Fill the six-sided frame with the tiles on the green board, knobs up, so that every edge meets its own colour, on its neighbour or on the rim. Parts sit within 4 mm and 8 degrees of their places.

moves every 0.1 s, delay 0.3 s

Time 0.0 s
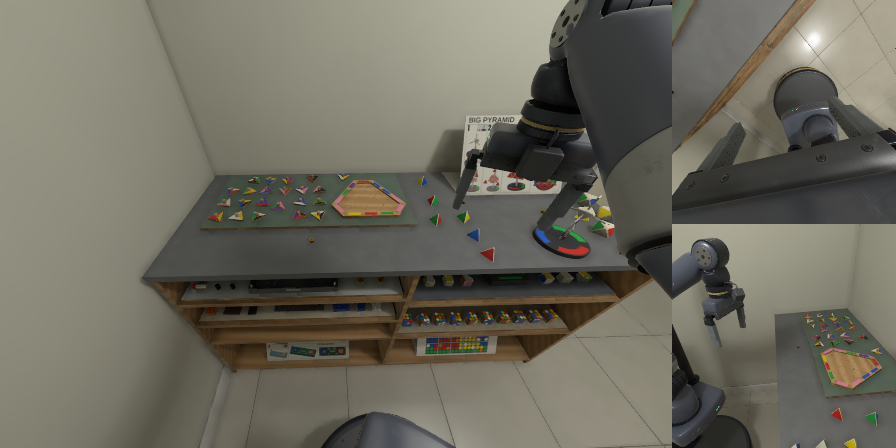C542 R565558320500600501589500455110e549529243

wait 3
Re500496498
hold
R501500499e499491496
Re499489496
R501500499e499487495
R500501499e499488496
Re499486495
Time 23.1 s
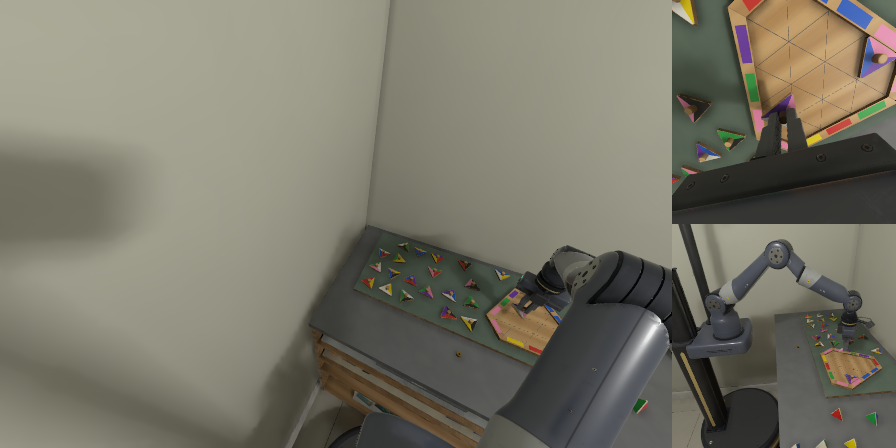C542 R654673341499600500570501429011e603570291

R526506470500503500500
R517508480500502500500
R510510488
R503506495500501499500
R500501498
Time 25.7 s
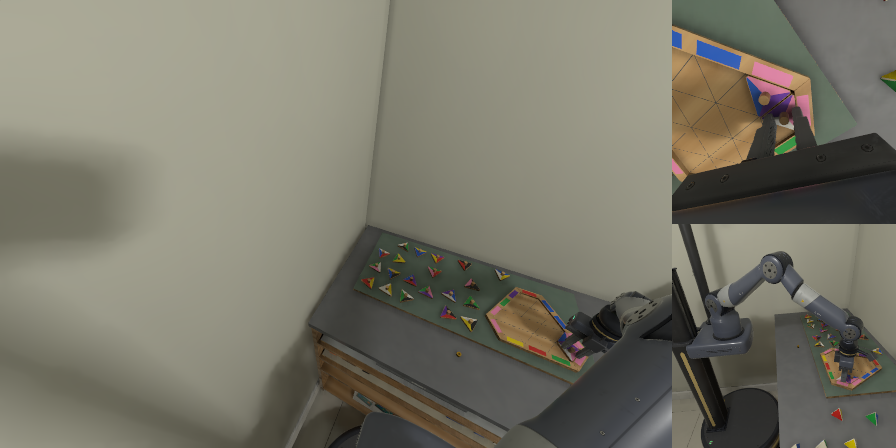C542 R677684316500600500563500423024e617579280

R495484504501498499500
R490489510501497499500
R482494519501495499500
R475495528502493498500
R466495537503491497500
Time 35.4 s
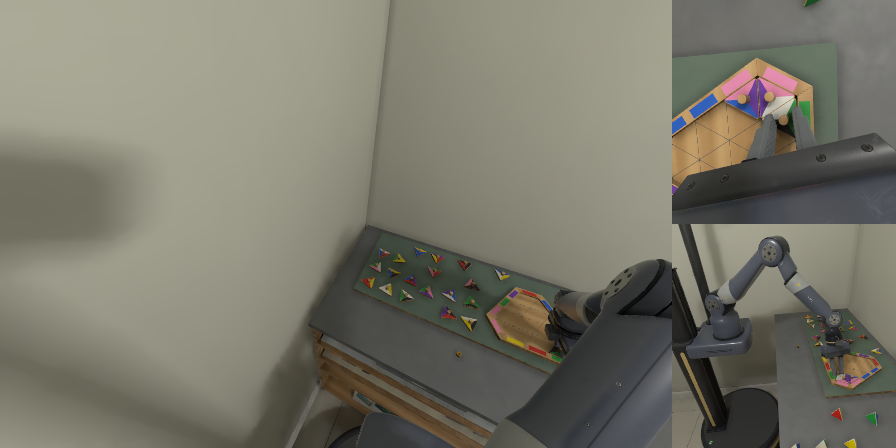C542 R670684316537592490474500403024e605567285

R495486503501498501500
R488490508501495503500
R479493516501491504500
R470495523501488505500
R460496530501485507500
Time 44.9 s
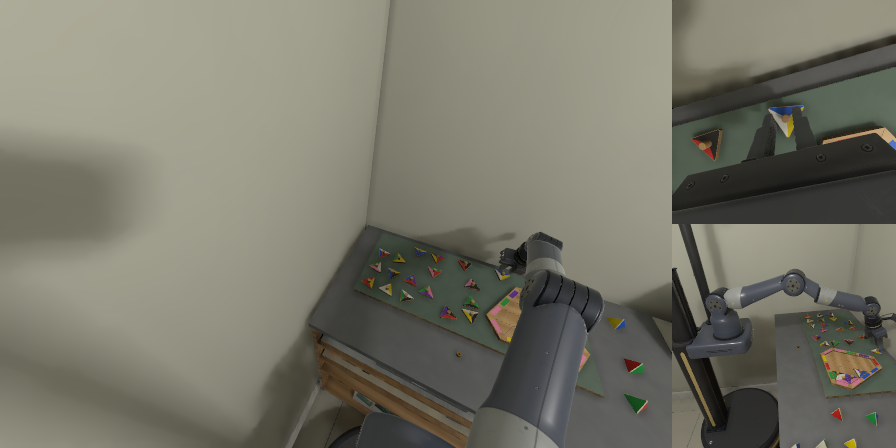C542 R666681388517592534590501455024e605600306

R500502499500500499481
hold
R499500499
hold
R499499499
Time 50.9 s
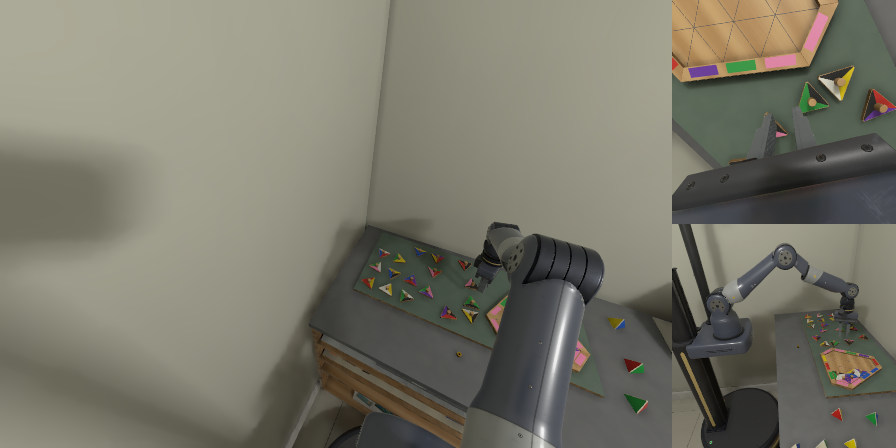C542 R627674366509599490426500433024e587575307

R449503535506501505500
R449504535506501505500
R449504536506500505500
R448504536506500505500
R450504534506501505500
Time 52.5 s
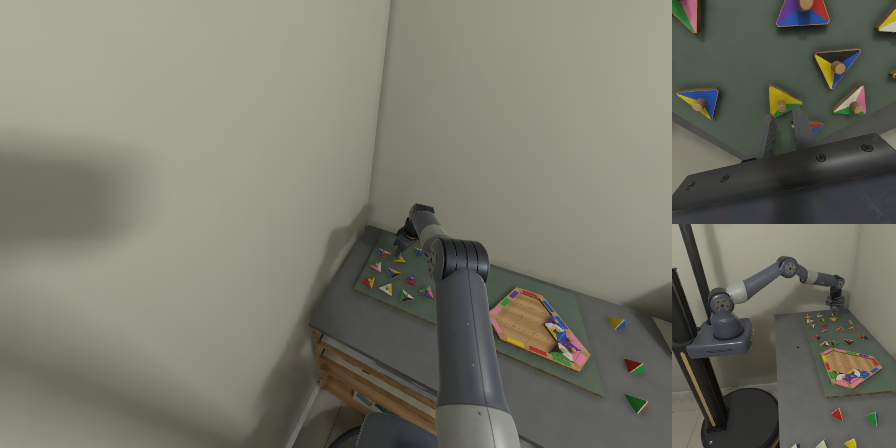C542 R567680409488598513425500434024e562592323

hold
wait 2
R501504499
R502509499
R502510499
R501507499500500500495
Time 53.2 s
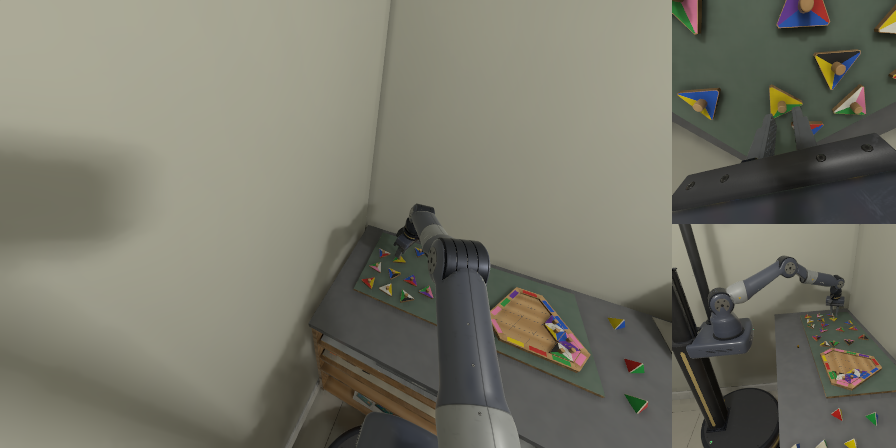C542 R567680409488598513425500434024e562592323

R500505499
R500503498500500500477
hold
hold
hold
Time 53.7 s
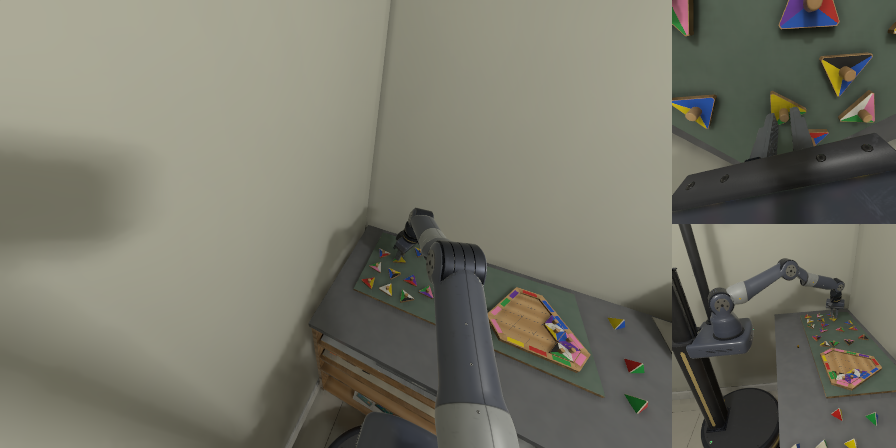C542 R568685409488599513425500434014e562595324

R500498499
R500492499
R501484499
R505481495501497500500
R511481491501493500500
R520484483500489500500
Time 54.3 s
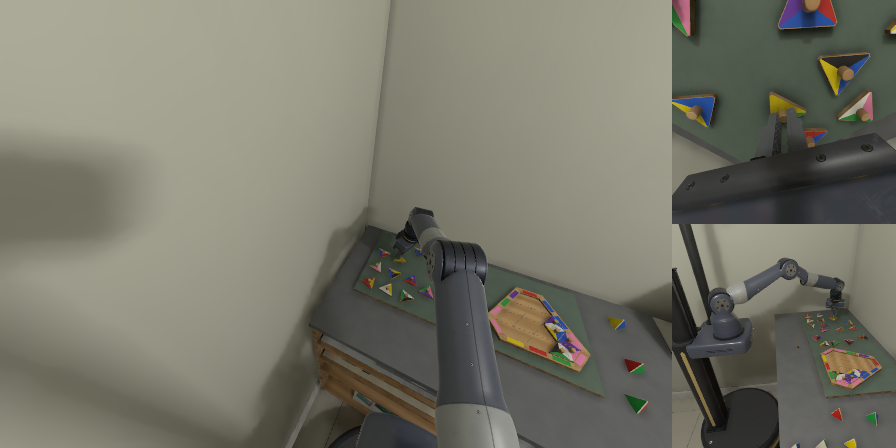C542 R568682408488599513425500434011e562593323

R529487476499485500500
R538490469500481501500
R545492464500478501500
R547493462500477500500
R547494461500477500500
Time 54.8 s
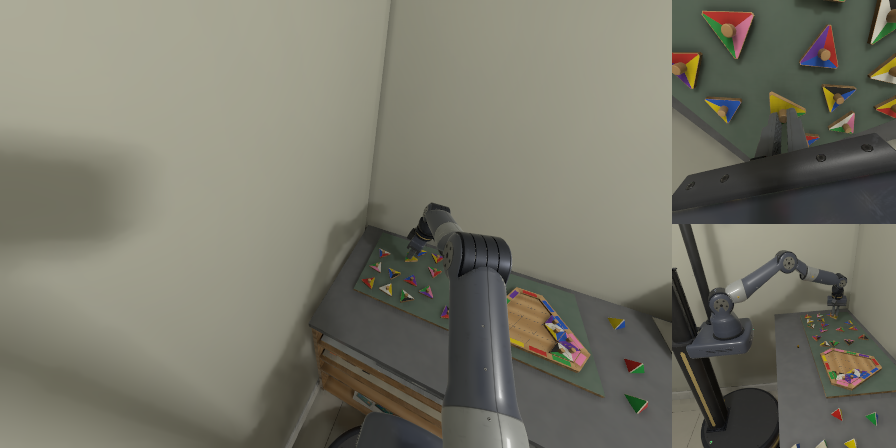C542 R580674398486598510443500418011e569582318

R547495461499477500500
R547496462499477500500
R547497462500477500500
R546498462500477500500
R547498462500477500500
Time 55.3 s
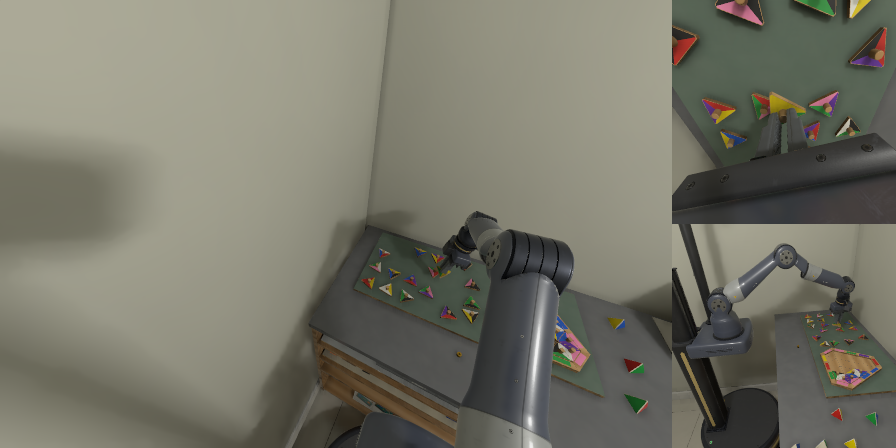C542 R603672380483598504478500402011e580576311

R548500461500477500500
R548502461500477500500
R547503463500477500500
R547504462500476500500
R547504462500476500500
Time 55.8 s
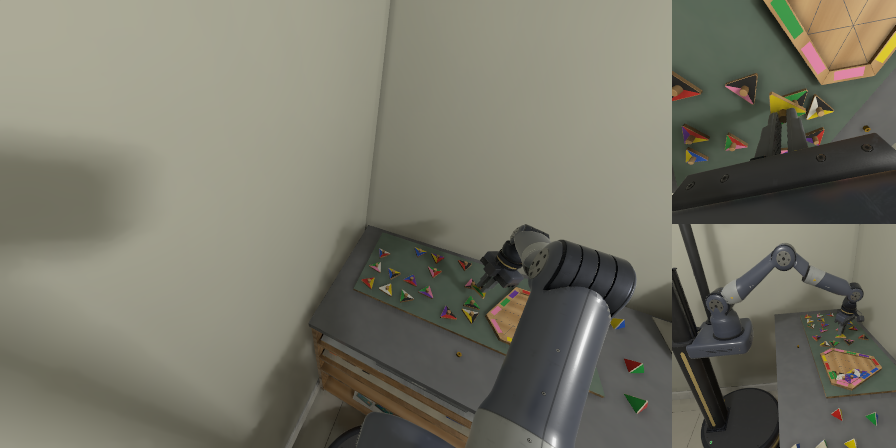C542 R629672360483598497521500402011e593575302

R547504462500477499500
R545504464500478499500
R538506469500480500500
R530507476500484500500
R519509484500489500500
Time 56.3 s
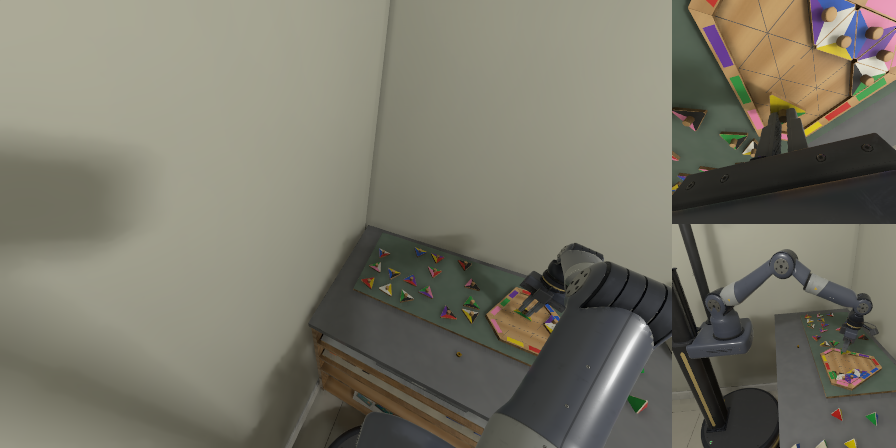C542 R655674339486598490561500420011e606579294

R511508490500493499500
R504505495
hold
hold
R500499500
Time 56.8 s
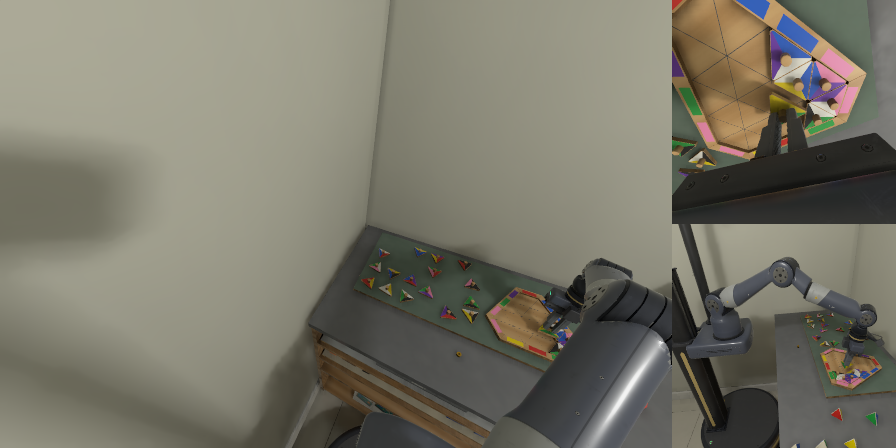C542 R667679330489598487577500436011e613585290

hold
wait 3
R498499500
hold
hold
hold
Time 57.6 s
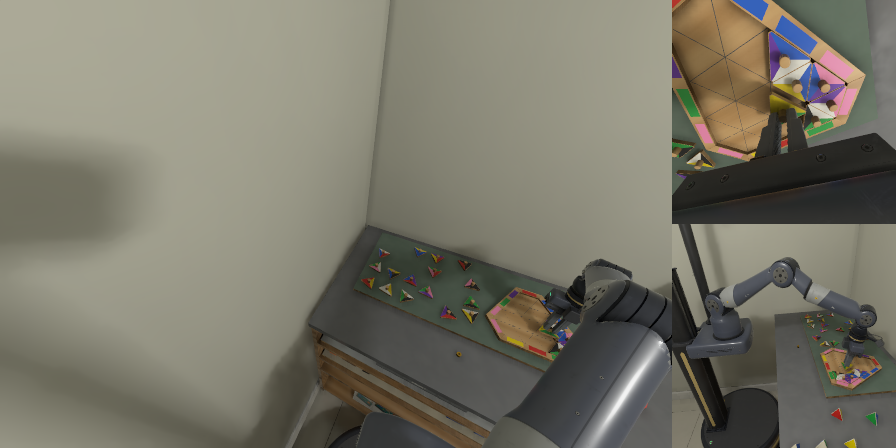C542 R667679330489598487577500436011e614585290

R499506499
R500511499
R501511499
R503507500
hold
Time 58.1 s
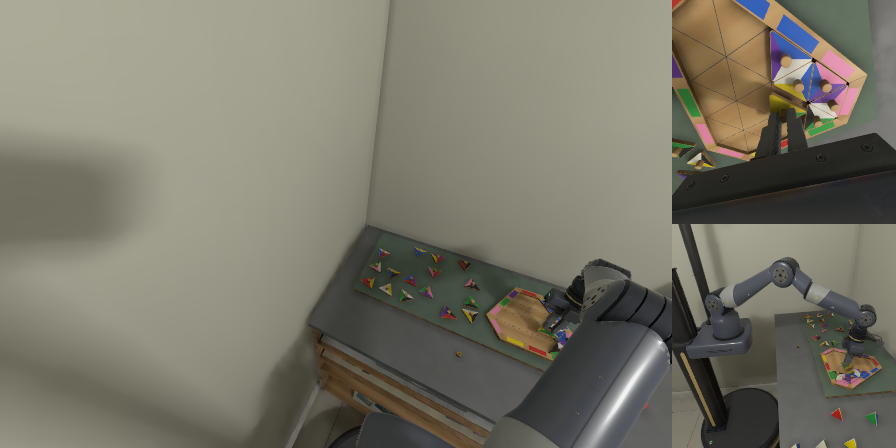C542 R667680330489598487577500436011e614585290

R500501499500499500513
hold
R499500499500500500500
hold
R499498500
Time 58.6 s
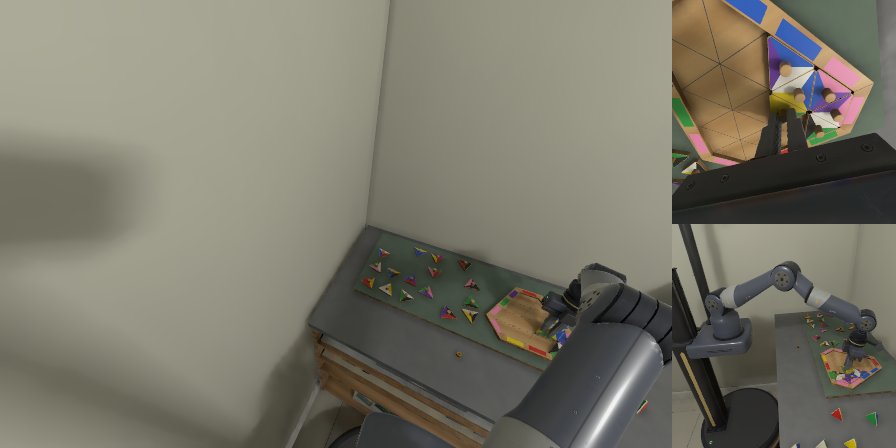C542 R668684330489598486577500437017e615588291

R499491500
R499484500
R494485502501501500500
R487490506501502499500
R476493513502503498500
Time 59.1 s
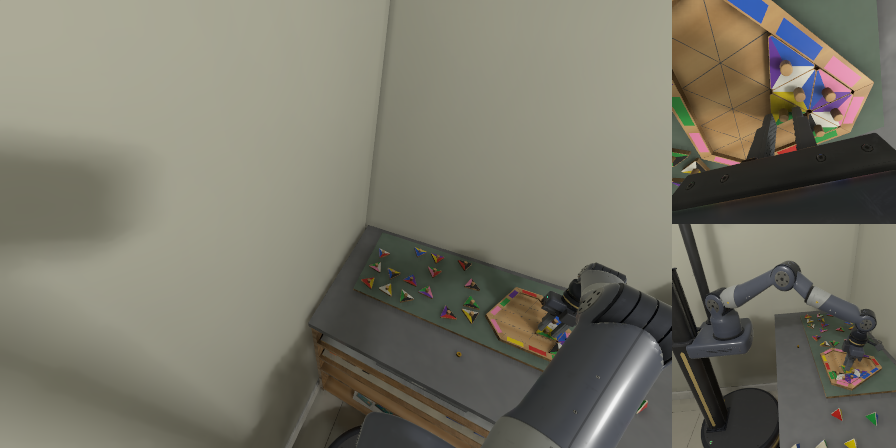C542 R667681330489598487577500437024e614587290

R466494519503504497500
R455495525503506497500
R447496529504507497500
R444499531504507496500
R445502530504506496500
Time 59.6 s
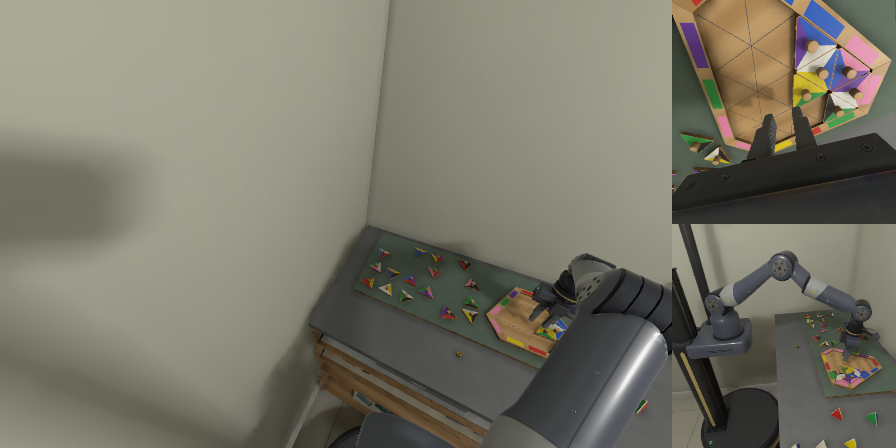C542 R658677336491599490574500433024e608578292

R452505527503506497500
R462506521503506497500
R473506514503504498500
R482504509502502499500
R492502504501501499500
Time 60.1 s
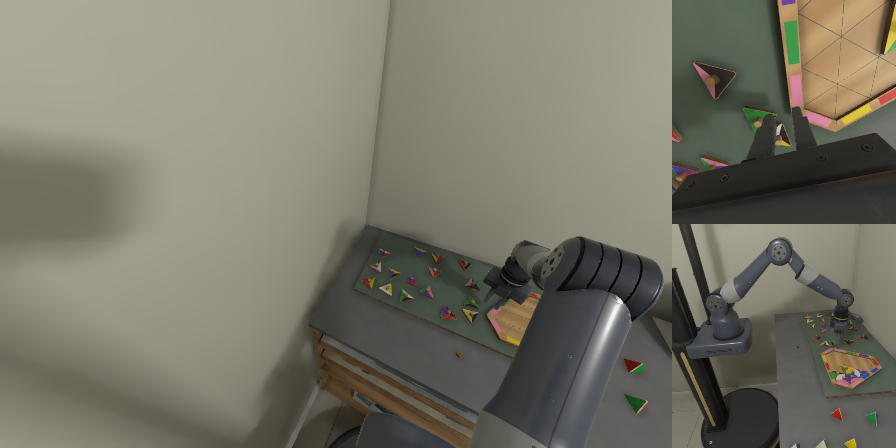C542 R630678352497600497566500424024e592569299

hold
hold
R500499498
R500500498
R500505498
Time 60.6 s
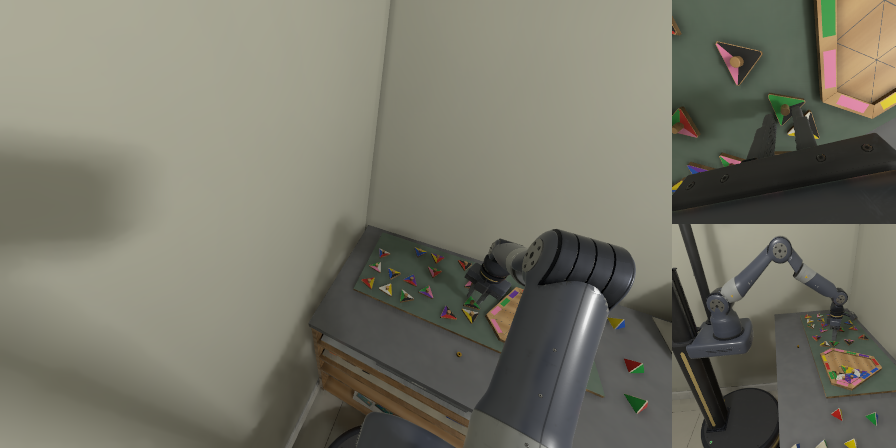C542 R621680357500600500562500422024e587568302

R500509498
R500510499
R500508499500500500495
R500506499
R500503499500500500478
R500501499
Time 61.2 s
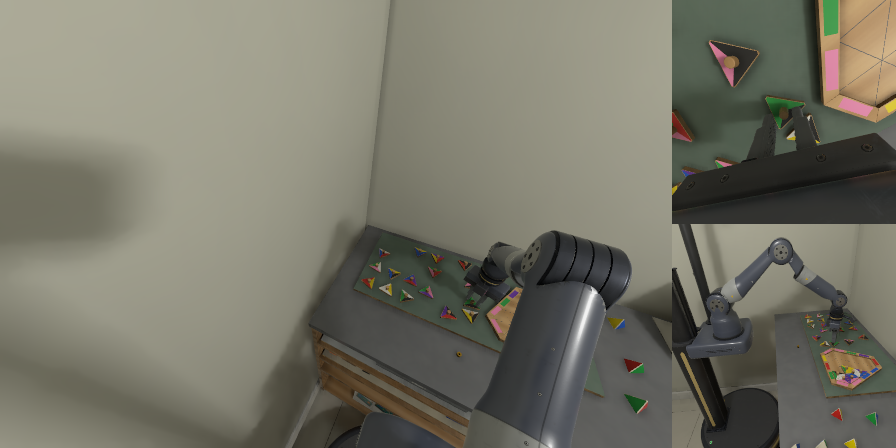C542 R621684357500600500562500422024e588570303

hold
hold
R500499499
R500492499
R501484499
R504481496501497500500
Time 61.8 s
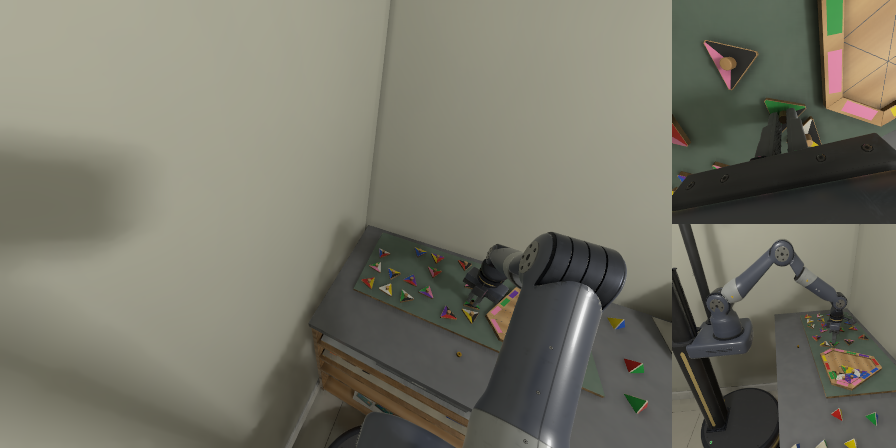C542 R621685357500600500562500422010e588571303

R509481492500493500500
R517484485500489500500
R525487479500484500500
R532490472500480501500
R538492469500478500500
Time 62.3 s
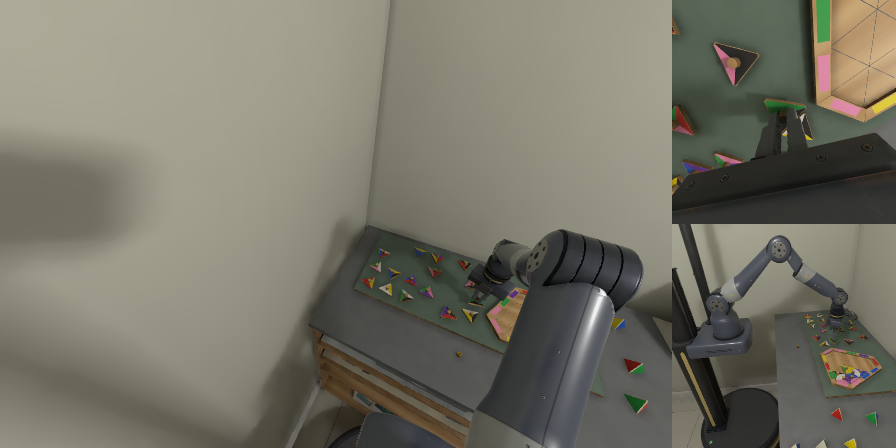C542 R623678355500600500566500425010e588567300

R541496466500476500500
R541499466500476500500
R540502467500476500500
R540504467500476500500
R533506472500480500500
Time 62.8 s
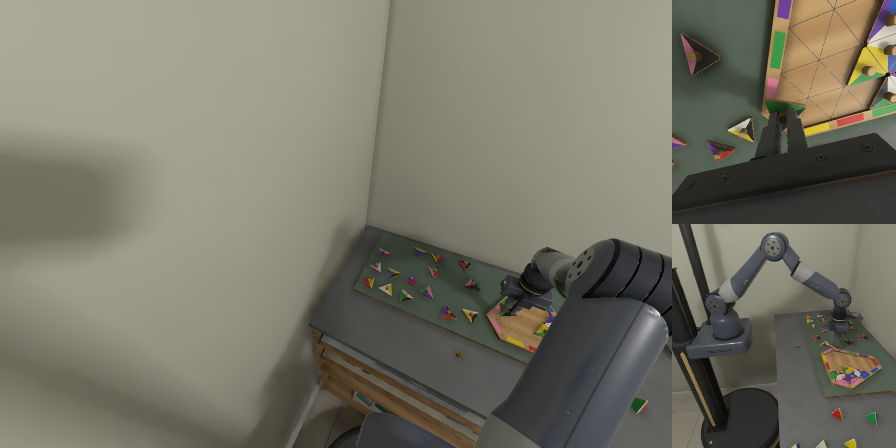C542 R643674339499600500591500458010e599565289

R525507478500484499500
R516508486500488499500
R510509491500492500500
R504507495
hold
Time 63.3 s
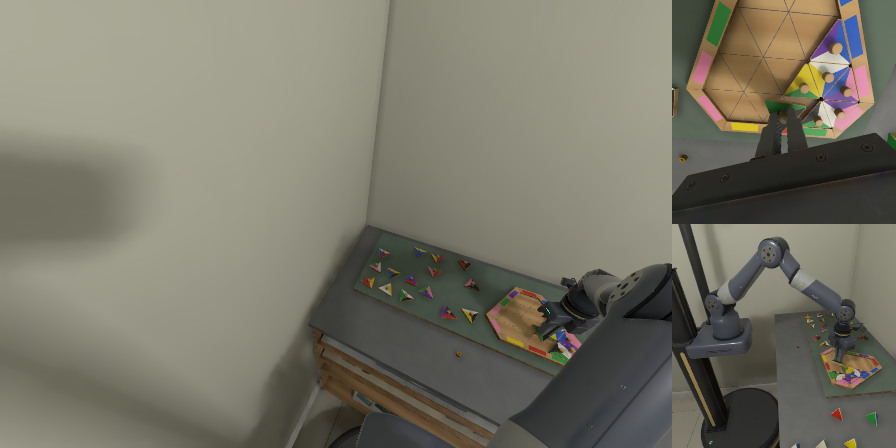C542 R661677325500600500600500494010e608569283

hold
R500504499
R500510499500499500500
R502511498
R503507499
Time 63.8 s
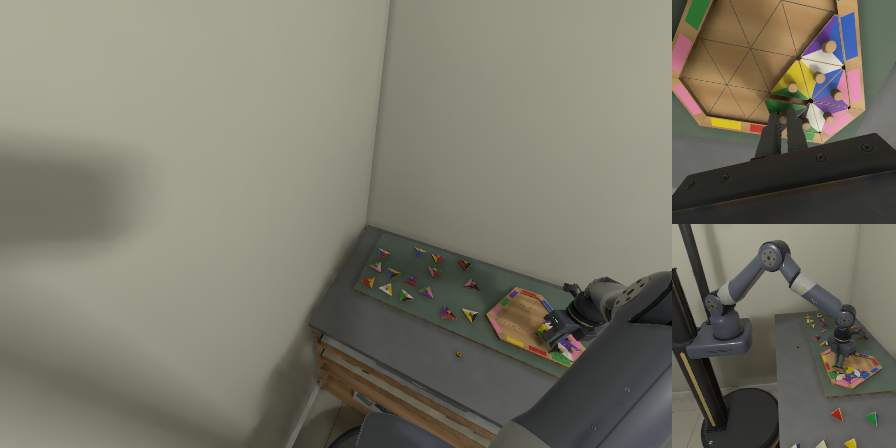C542 R663680323500600500600500499010e609571283

R502503499
R500501499501500500514
hold
hold
hold
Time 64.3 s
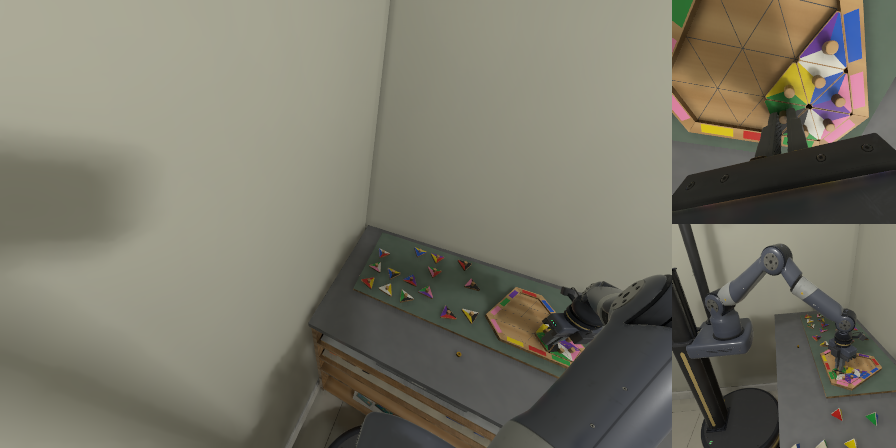C542 R664684323500600500600500500015e611573284

R500498500
R500491500
R498485500
R494485503
R490490509
R482493519
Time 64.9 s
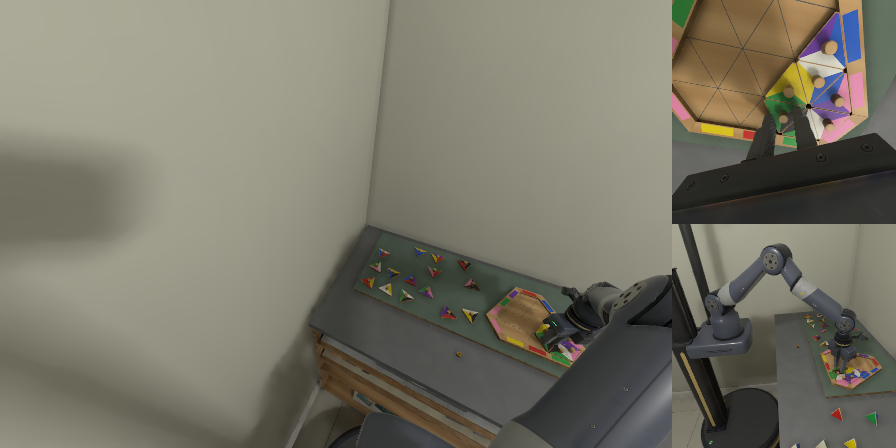C542 R664682323499600500600501500024e610571283

R473494527500499499500
R464495536
R459495543
R456495546
R455495546
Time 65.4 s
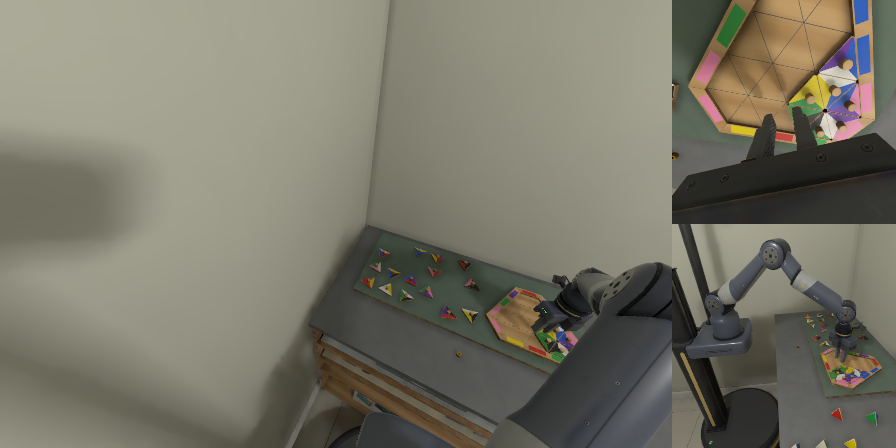C542 R657677331500600500600500500024e605569287

R455497545
R456499546500499501500
R457501544
R457503545
R456504545
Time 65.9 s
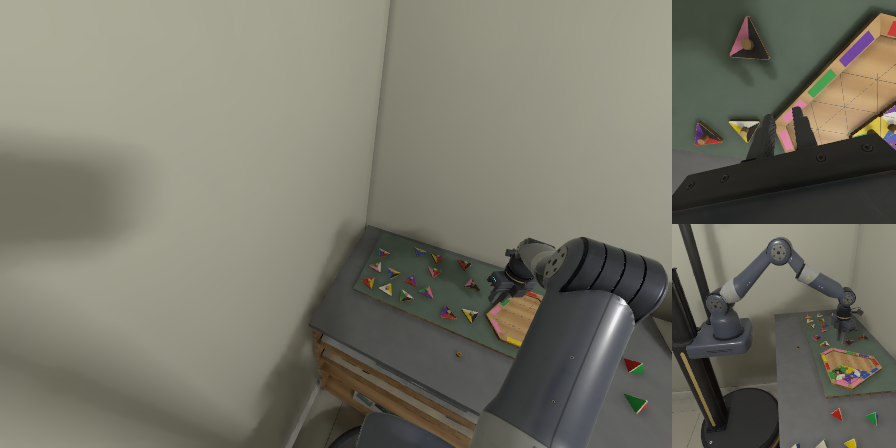C542 R633675356500600500600500501024e592569299

R457505544
R462506539
R470506531500499500500
R480505521
R487504513
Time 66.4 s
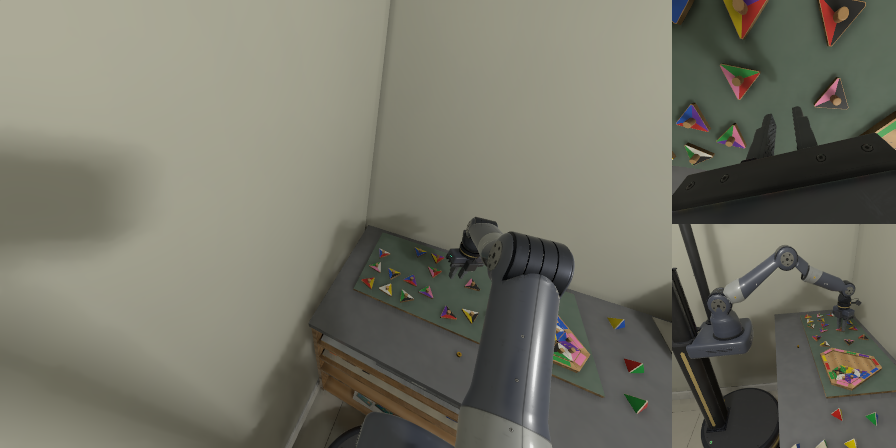C542 R608678383500600500600500502024e578582315

R494501505501500500500
hold
hold
R501499499
R501500499
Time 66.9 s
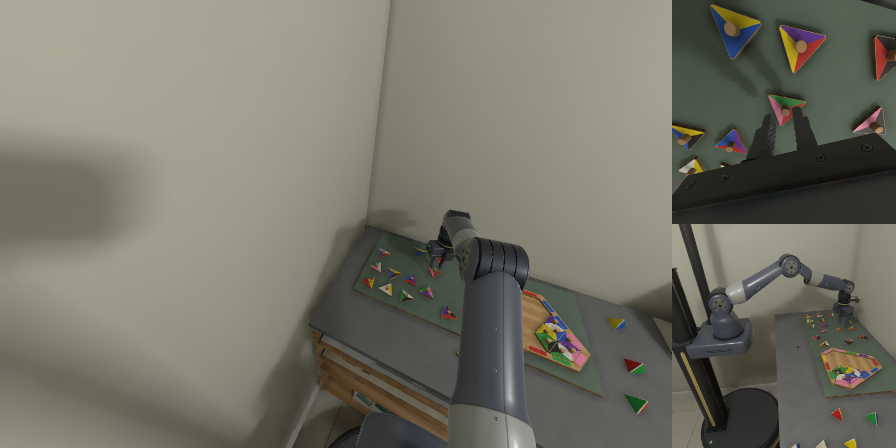C542 R599680391500600500600500502024e575587318

R501505499
R502509498
R501510498
R500509499500500500494
R500506499
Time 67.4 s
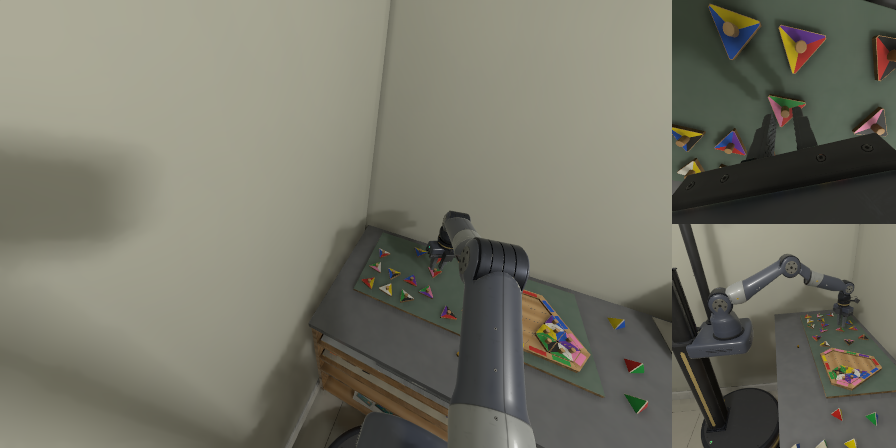C542 R600682392500600500600500502024e575588318

R500503499500500500479
hold
hold
hold
R500499499
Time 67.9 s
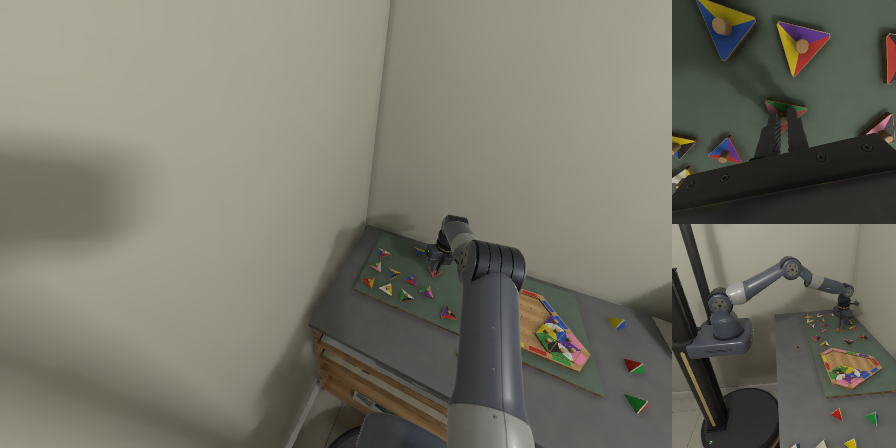C542 R600685391500600500600500502011e576590319

R500492499
R501484498
R505480494501503500500
R509482488500506500500
R516484480500510500500
R523487471500513500500
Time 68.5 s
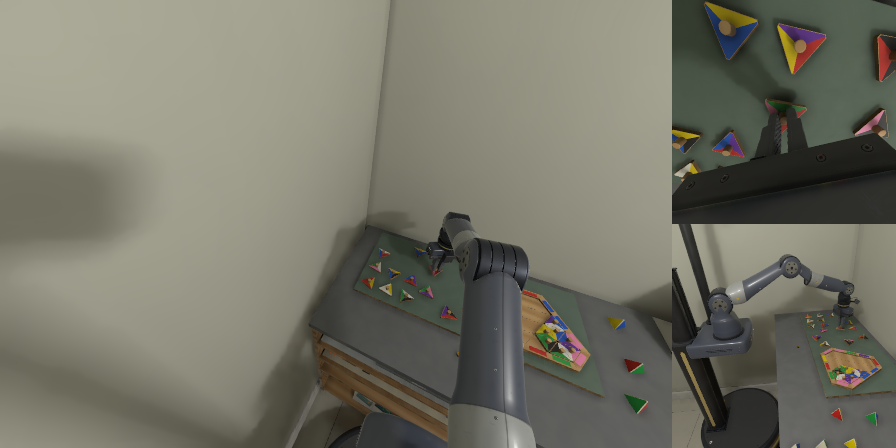C542 R601680391500600500600500501011e576587318

R531489461500517500500
R535492455499519500500
R537494453499519500500
R538495452500520500500
R539497452500520500500
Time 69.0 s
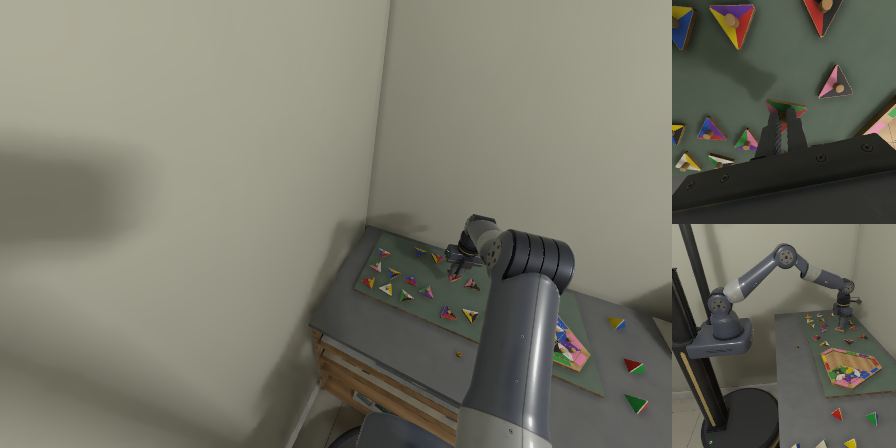C542 R612674376500600500597500478011e580576311

R538499453500520500500
R538501453499520499500
R538502452499520499500
R537504451500520500500
R536505453500520500500
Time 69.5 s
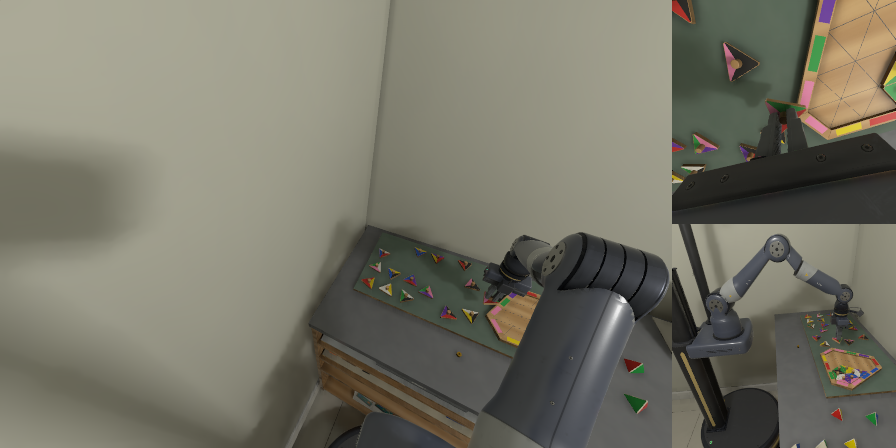C542 R635673349500600500580500440011e593565295

R530505461499517500500
R523506471499513500500
R516509480500509499500
R509510488500506499500
R503506494
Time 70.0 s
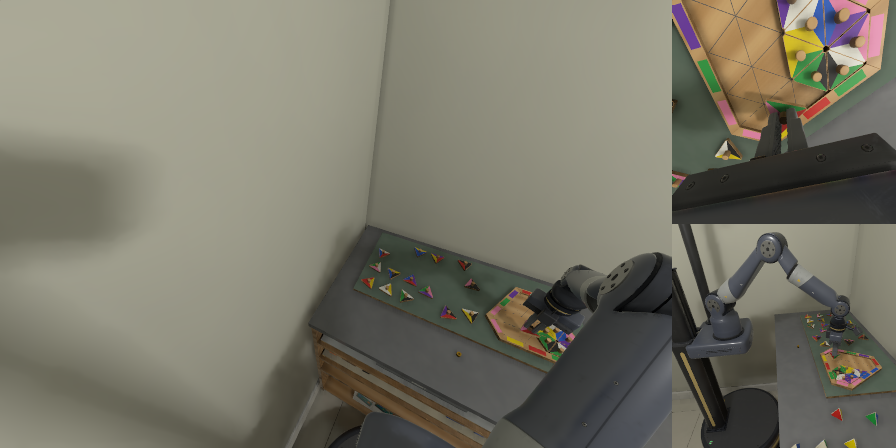C542 R651676328499600500558500418011e601564286

hold
hold
R500505500
R501510500
R502511498
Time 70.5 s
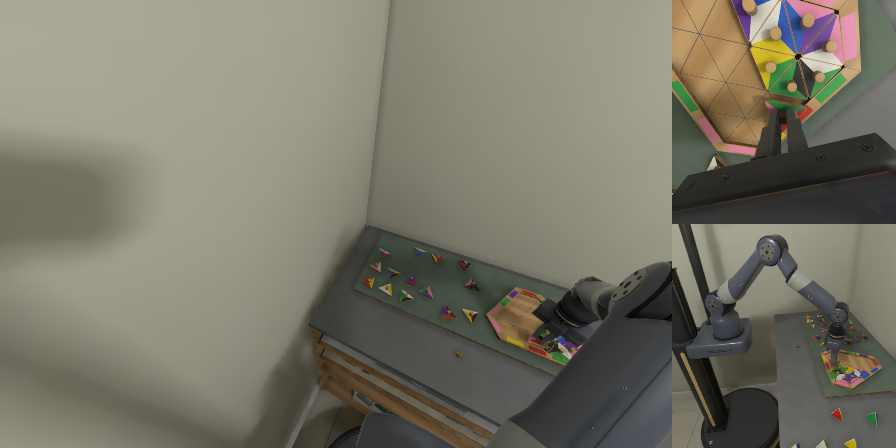C542 R655679323500600500552500414011e605566284

R502507496
R501503497
R499501499500501500513
R499500499
hold
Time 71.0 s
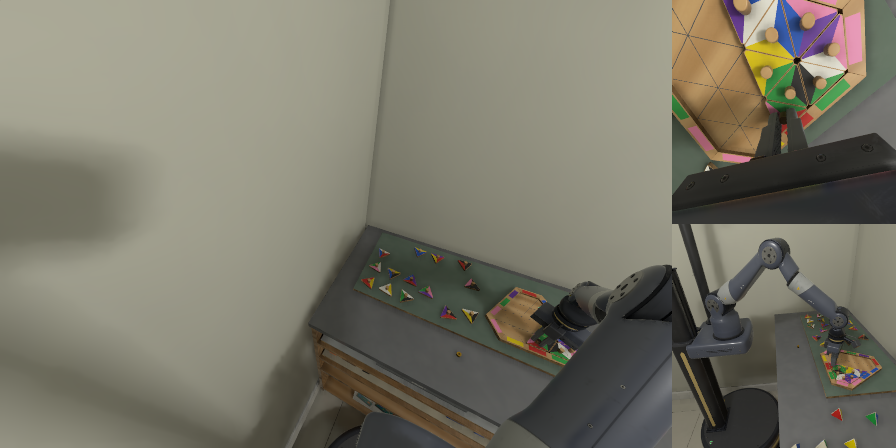C542 R656684323500600500552500414011e607569284

hold
R500498500
R500491500
R499484500
R496485504501500499500
R492490510501499498500
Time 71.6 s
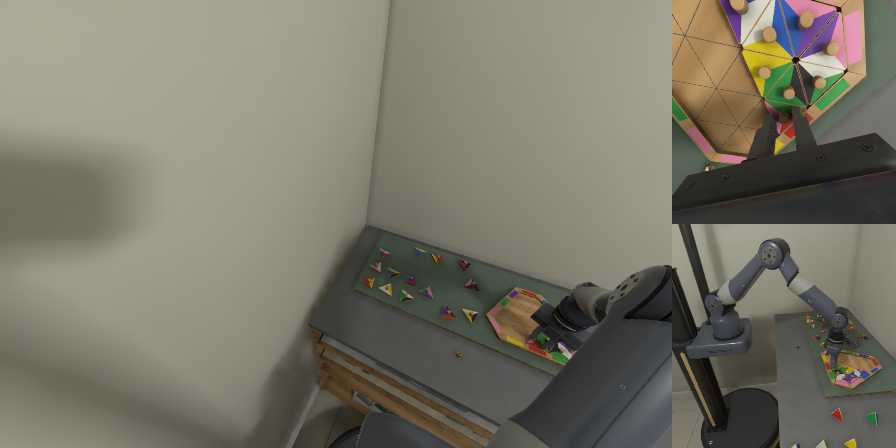C542 R656684323500600500551500414024e607568284

R486494520501499498500
R480495529502499497500
R473495539503499496500
R469495546503499495500
R467495548503499495500
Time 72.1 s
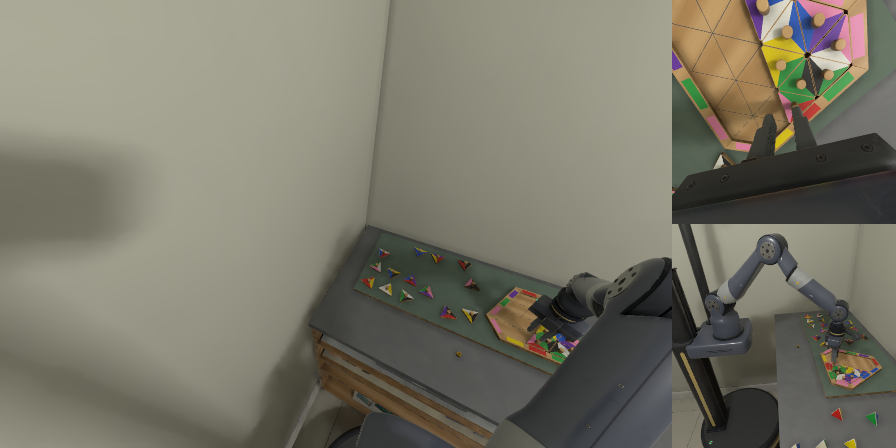C542 R652678329502600501552500414024e601565287

R466495550504498495500
R468495549503498496500
R468496549503499496500
R467497549504499495500
R467499548504499495500
